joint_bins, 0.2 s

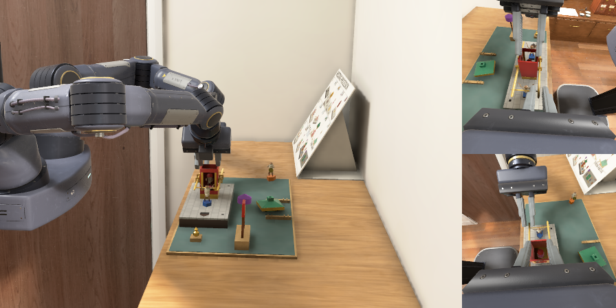R joints 31 68 64 97 131 -44 -47, 489 26 123, 0 71 -71, 100 0 0, 31. L joints 57 73 73 102 131 -55 -64, 462 107 91, -2 -75 -66, -100 2 0, 13. Torso joints 521. Base. Camera 627 -1510 550, -5 96 -26, 100 6 1

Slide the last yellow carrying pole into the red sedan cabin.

128 128 128 128 128 128 128 72 128 128 128 128 128 128 128 44 128 128 128 128
